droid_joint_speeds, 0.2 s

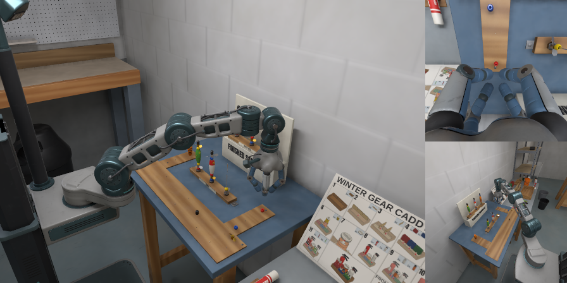R joints 56 -22 51 39 -1 90 -79, 580 -422 114, 0 0 -100, 70 72 0, 23, tips 0 -21 158, 21 0 158, 0 21 157, -21 0 158. Torso joints 549. Base. Camera -91 -1057 784, 50 72 -47, 82 -57 1

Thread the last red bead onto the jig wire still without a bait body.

[0.06, -0.08, 0.00, 0.08, 0.03, -0.08, -0.01, 0.86, 0.000, 0.000, 0.000, 0.000, 0.000, 0.000, 0.000, 0.000, 0.000, 0.000, 0.000, 0.000, 0.000, 0.000, 0.000, 0.00]
